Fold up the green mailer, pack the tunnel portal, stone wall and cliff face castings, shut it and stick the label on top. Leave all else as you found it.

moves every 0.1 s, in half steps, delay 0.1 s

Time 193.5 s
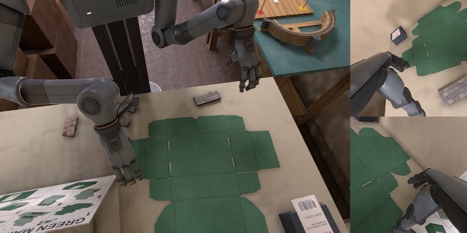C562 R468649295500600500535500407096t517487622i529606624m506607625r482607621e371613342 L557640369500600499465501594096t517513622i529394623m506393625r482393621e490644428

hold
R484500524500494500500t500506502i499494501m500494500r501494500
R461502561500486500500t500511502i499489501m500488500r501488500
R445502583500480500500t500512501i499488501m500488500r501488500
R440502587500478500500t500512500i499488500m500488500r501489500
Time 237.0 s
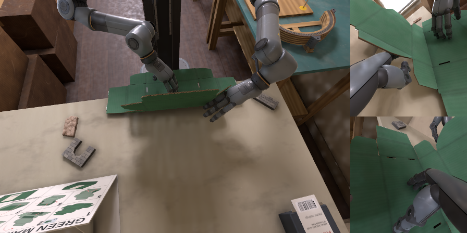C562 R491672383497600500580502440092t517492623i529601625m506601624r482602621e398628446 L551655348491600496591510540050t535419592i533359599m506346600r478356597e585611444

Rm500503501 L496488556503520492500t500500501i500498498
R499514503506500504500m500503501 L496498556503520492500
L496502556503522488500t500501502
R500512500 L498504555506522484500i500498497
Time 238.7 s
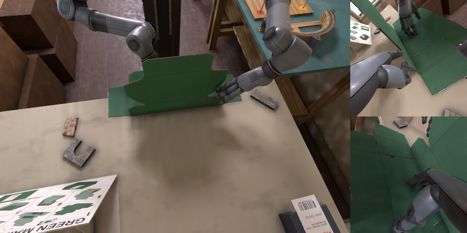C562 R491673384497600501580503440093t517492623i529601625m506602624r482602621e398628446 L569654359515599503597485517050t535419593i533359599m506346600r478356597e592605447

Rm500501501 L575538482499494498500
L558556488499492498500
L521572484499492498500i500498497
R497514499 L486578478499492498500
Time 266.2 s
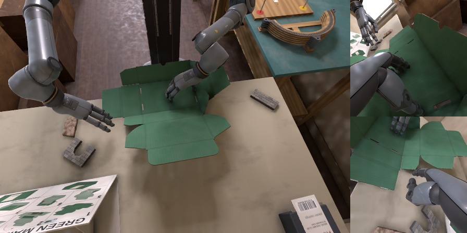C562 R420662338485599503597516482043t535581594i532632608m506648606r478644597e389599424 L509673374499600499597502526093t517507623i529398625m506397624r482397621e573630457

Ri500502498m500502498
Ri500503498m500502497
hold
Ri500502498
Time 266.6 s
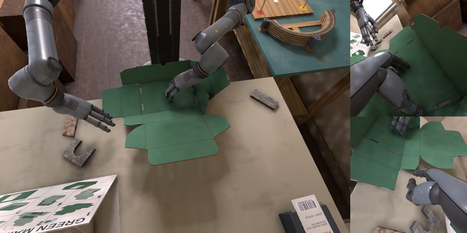C562 R420662338485599503597516482045t535581594i532633607m506652602r478644597e389599424 L509673374498600499597502526093t517507623i529398625m506397625r482397621e573630457

Ri500502498m500500501
Ri500502498
Rt500500499i500502498m500501500
Ri500502498
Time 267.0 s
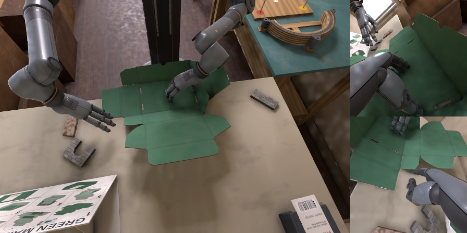C562 R420662338485599503597516482046t535581594i532635605m506652602r478644597e389599424 L509673374498600499597502526093t517507623i529398625m506397625r482397621e573630457

Rt500500499i500502498m500501499
Rt500500499i500502497m500502497
Ri500502497
Ri500503496m500502497
Ri501505495
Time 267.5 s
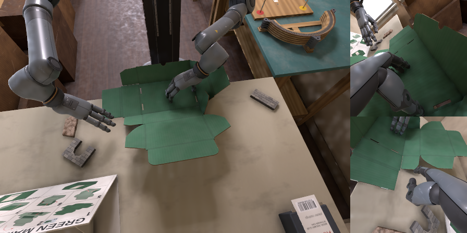C562 R420662338485599503597516482048t535581592i533638602m506653601r478644597e389599424 L509673374498600499597502526093t517507623i529398625m506397625r482397621e573630457

Ri500503497m500502497
Rt500500501i500502498 Lt501498500
Ri500501499
Rm500502497
Rt500500501 Lt501497501m500496500
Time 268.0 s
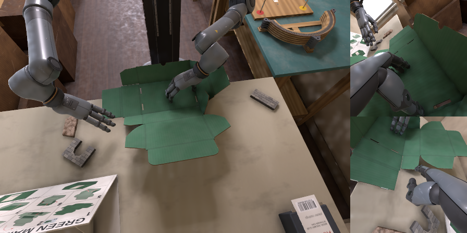C562 R420662338485599503597516482050t535581593i533643596m506652603r478644597e389599424 L509673374498600499597502526093t517507622i529398625m506397625r482397621e573630457

hold
Rm500502497
hold
Rt500500499
Rm500503497 Lt500497500
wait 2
Rm500502497 Lt500497501
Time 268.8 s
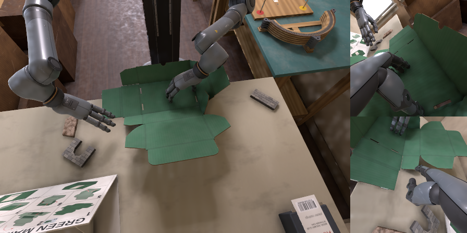C562 R420662338485599503597516482050t535581593i533643596m506653602r478644597e389599424 L509673374499600499597502526093t517507622i529398625m506397624r482397621e573630457

hold
Rm500500499
Rm500498502
hold
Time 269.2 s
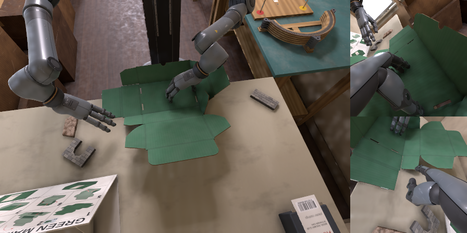C562 R420662338485599503597516482051t535581593i533643596m506653600r478644597e389599424 L509673374499600499597502526093t517507623i529398625m506397624r482397621e573630457

hold
R499508494500498500500
R501528482491486500500
R503550468482476499500
R509562461480472500500
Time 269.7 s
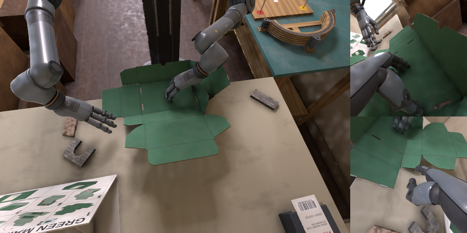C562 R421665336485599497598514488050t535581593i533643596m506653601r478644597e391600423 L509673374499600499597502526093t517507623i529398625m506397624r482397621e573630457

R518562462480472500500 Lm500495501
R532548473487482499500
R542534486
R544514496501500502500
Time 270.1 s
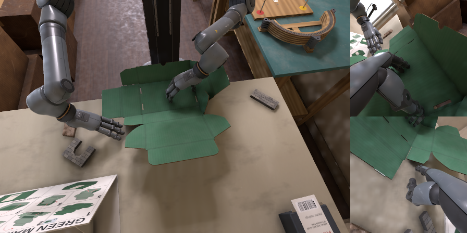C562 R426677329487598483599513502050t535581593i533643597m506653601r478644597e400604418 L509673374498600499597502526093t517507623i529398625m506397625r482397621e573630457

R539498505505504502500
R523470523517510504500
R508446544526512504500i500501499
R506442550521508504500i500502497
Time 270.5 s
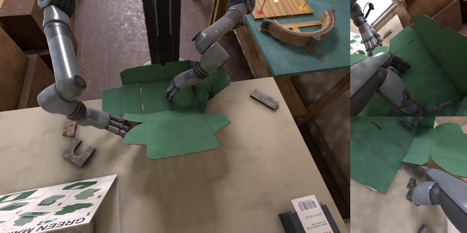C562 R433673333484598492599516499050t535581593i533642597m506653601r478644597e401605418 L509673374498600499597502526093t517507623i529398625m506397625r482397621e573630457

R512452547514500503500
R525464542507488501500
R538474536502480499500e482488508
R546490535502480499500i500501499
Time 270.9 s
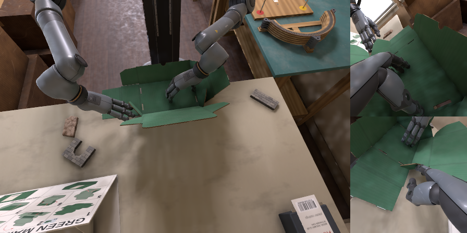C562 R437662344482598499598518503050t535581593i533643596m506653601r478644597e393602422 L509673374498600499597502526093t517507623i529398625m506397625r482397621e573630457

R550502535502484499500i500500501 Lm500494500
R559512524502490499500i500499501
R563514509
R537508499m500501499r500502497
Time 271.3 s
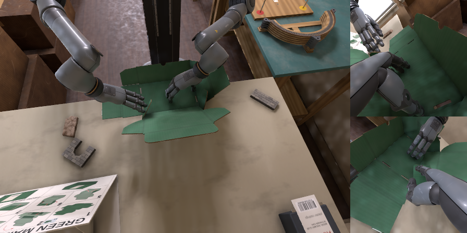C562 R449662351482598498598518513050t535581593i533643596m506652602r478643598e392602423 L509673374498600499597502526093t517507623i529398625m506397625r482397621e573630457

R493500494r500503496
R441488491r500503496 Lm500494499
R405480492r500501499
R391486500502504495500i500500501m500499501r500499502
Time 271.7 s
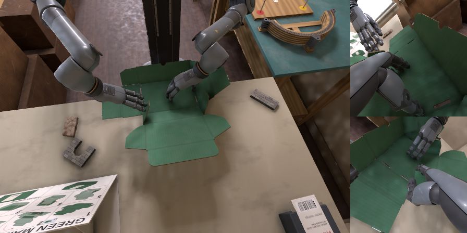C562 R444660350483598498598518513050t535581593i533643596m506653601r478646594e392602423 L509673374499600499596501526094t517507623i529398625m506395624r482397621e573630457

R392498512501510488500 Lm500497500
R400508531503516486500
R414512548502518484500i500501499r500499501 Lm500497501
R446512565501518488500i500501498e443472579 Lm500498501
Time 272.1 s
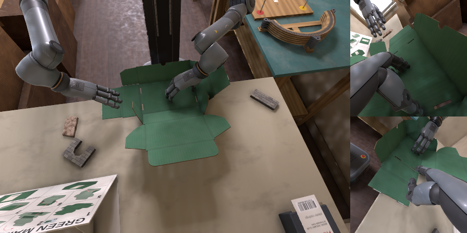C562 R421660356491600500600509504050t535581593i533643597m506652602r478645596e381598433 L509673374499600499596501526094t517507623i529398625m506395624r482397621e573630457

R473514577501520493500i500502498
R487518591500520496500i500502497 L501518502
R489522601501518497500i500502497 Lm500498501
R492526606502516499500i500502497
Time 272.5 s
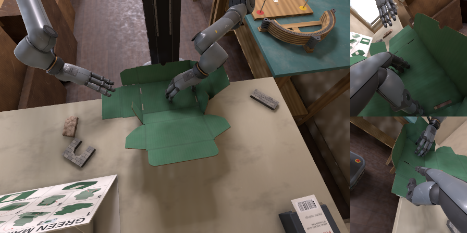C562 R415663377497600500599503488050t535581593i533643596m506652602r478644597e367587457 L509673374499600499596502526094t517507623i529398625m506396624r482397621e573630457

R492528606503516497500
R491530604503516497500i500502497 Lm500499501
R491530600502514499500e489446566
R493526579502510499500e495468553
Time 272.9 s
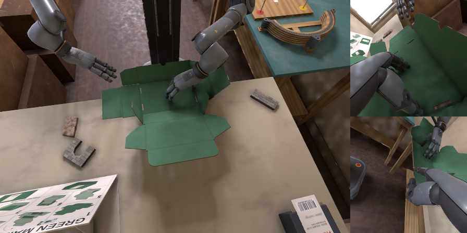C562 R413668398498600500597502477050t535581593i533643597m506652602r478644597e364576470 L509673374499600499596502526094t517507623i529398625m506396624r482397621e573630457

R495518553502506499500i500502497e498488540
R496510526e500496520 Lm500500501
R497506508503502501500i500502497
Ri500502497
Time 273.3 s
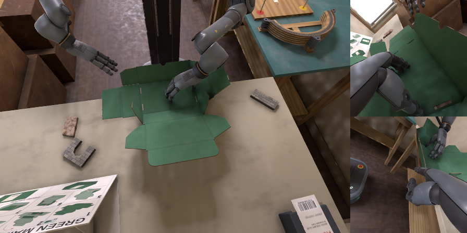C562 R412670408498600500596502472050t535581593i533642598m506652602r478644597e364571479 L509673374499600499596502526094t517507623i529398625m506396624r482397621e573630457

hold
Ri500502497 Lm500500501
hold
Ri500502497 Lm500501501
hold
Ri500502497
hold
Ri500502497
Lm500502501
R512514508i500502497
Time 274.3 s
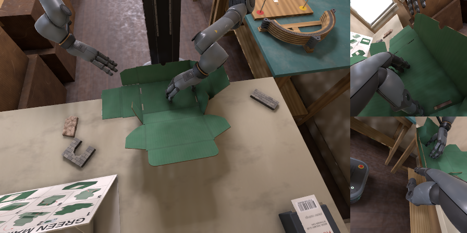C562 R412671408498600501596502472049t535581593i533640600m506652602r478644597e364571479 L509673374499600499596502526094t517508623i529398625m506396624r482397621e573630457

R532536528499500498500
R547536523i500502497
R557512495
R550482465502496504500i500502497 Lm500502502
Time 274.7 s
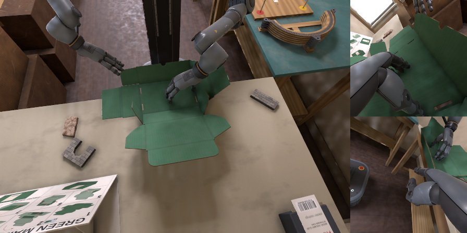C562 R420676412499600501596501472048t535581593i533639601m506652602r478644597e363572477 L509673374499600499596502526094t517508623i529398625m506396624r482397621e572630457

R532460444501490506500
R518450431501488508500i500502497
R514450428501490508500
R520462426502492505500i500502497r500502498
